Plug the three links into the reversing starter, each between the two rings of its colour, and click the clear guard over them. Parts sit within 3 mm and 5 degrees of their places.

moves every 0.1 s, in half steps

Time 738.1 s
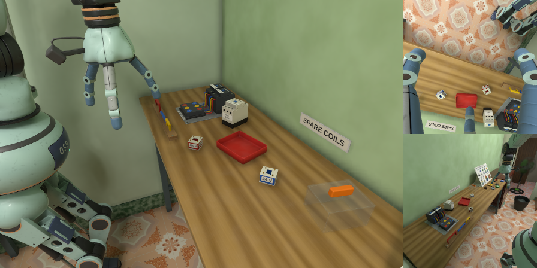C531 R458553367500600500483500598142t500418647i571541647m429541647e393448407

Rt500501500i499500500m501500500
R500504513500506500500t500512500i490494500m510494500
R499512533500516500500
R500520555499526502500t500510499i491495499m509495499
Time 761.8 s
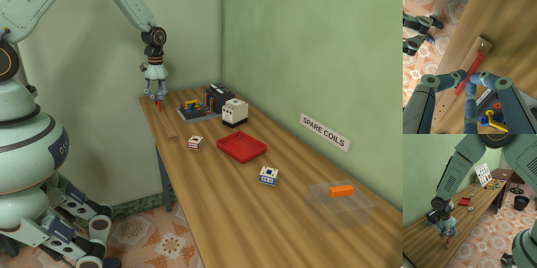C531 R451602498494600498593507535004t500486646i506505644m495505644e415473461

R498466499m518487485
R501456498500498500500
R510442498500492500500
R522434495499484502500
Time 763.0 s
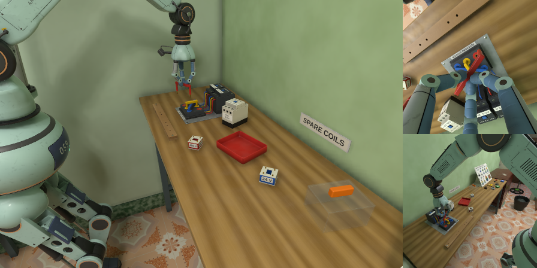C531 R482585492495600495565507576004t500486646i506505644m495505644e422476455

R546512493500478500500
R529516494501484498500
R514514498
R503512499
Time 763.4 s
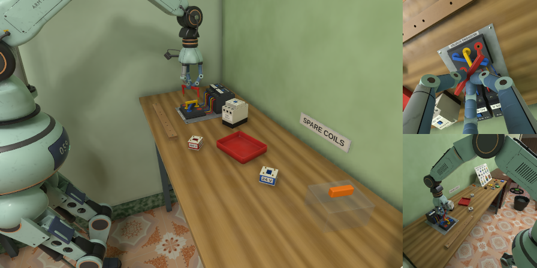C531 R488588491496600495557507582004t500486646i506505644m495505644e427481455

hold
hold
hold
R502512501
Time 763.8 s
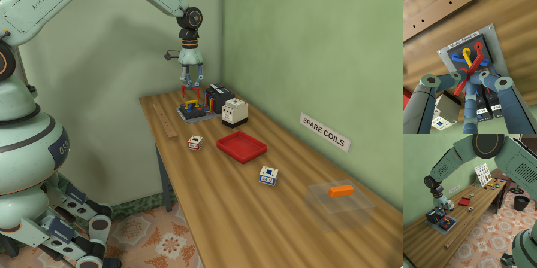C531 R488589491496600495557507582004t500486646i506505644m495505644e427481455

R502526501
R503530499
R501528498502502501500
R500526500
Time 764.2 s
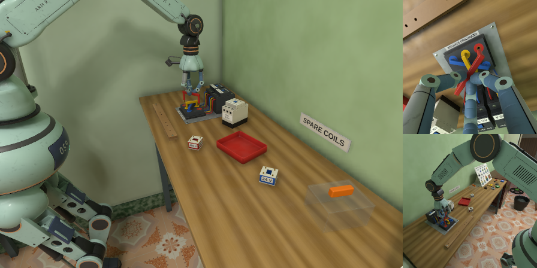C531 R488595491495600495558506581004t500486646i506505644m495505644e429484456

R500522500
R500516500
R498512499
R500508500
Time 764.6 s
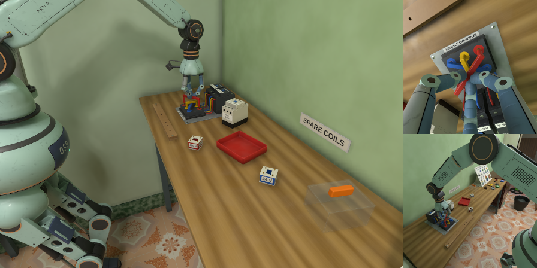C531 R488598491495600495558506581004t500486646i506505644m495505644e430486457

R500506500
R500504500
hold
hold
R500506500t500521487i478486482m522485481
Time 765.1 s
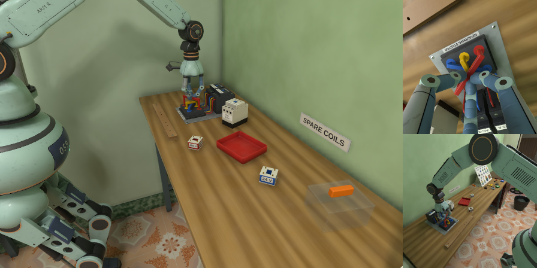C531 R488599491496600495558506581004t500486646i506505644m495505644e430487457

R500514500t500527482i472482473m529481472
R500520500t500528481i471481472m530480470
R500524500
R500534500
